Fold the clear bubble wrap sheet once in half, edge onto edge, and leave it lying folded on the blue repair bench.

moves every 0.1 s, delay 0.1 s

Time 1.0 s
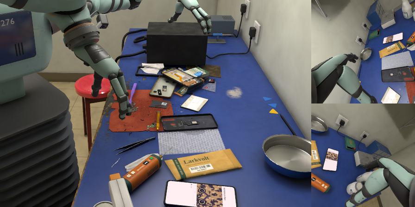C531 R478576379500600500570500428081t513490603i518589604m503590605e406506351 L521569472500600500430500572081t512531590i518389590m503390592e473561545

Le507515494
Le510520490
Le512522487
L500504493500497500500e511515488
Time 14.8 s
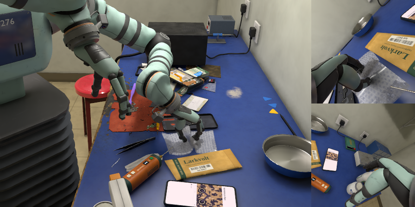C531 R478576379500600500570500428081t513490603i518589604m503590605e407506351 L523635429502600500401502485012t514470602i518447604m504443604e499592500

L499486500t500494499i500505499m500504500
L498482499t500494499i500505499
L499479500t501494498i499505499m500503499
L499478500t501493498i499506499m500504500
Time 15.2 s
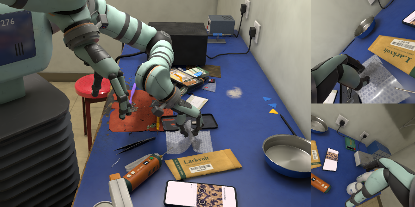C531 R478576379500600500570500428081t513490603i518589604m503590605e406506351 L523630429501600500401501485005t514466602i518450603m504447604e500590500

L499478500
L499479500t501493497i500506498
L498479500t501491497i500507498m500504499
L499480500501500499500
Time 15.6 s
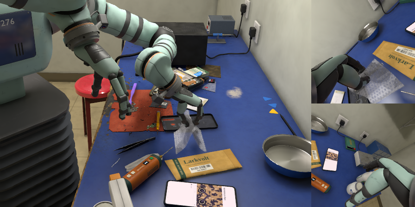C531 R478576379500600500570500428081t513490603i518589604m503590605e406506351 L523622429502600500401502485003t513466602i517451604m504450604e503586500

L500482500501500494500i500507498
L501485500501500488500t501490497i500508498m500503499
L504488500502500485500i500508497
L507490501503500483500i499509497m500504499
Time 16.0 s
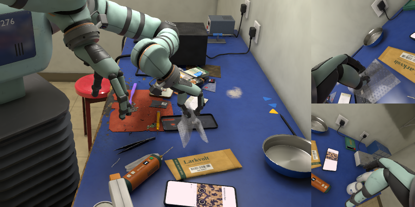C531 R478576379500600500570500428081t513490603i518589604m503590605e406506351 L524614429511599501402511486003t514466602i518451605m504451604e506582499

L509493501503500482500t500489496
L510496501502500482500e496510497
L510498501502500482500i500510496m500504498e494513498
L510500501503500482500t501489496e495510499
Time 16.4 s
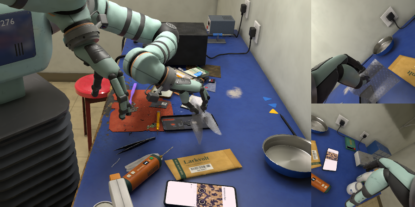C531 R478576379500600500570500428081t513490603i518589604m503590605e406506351 L529611430536593505408537487002t514465603i517451605m503451605e505584497

L508502501502500483500e497507499
L506502501502500486500e498505499
L504502500501500490500e498505499
L503502500501500494500e498503499
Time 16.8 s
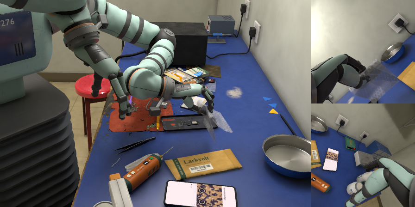C531 R478576379500600500570500428081t513490603i518589604m503590605e407506351 L534612430558581509420558488001t514465603i519451605m503452604e503588497

L500501500500500497500
L499499501
hold
hold
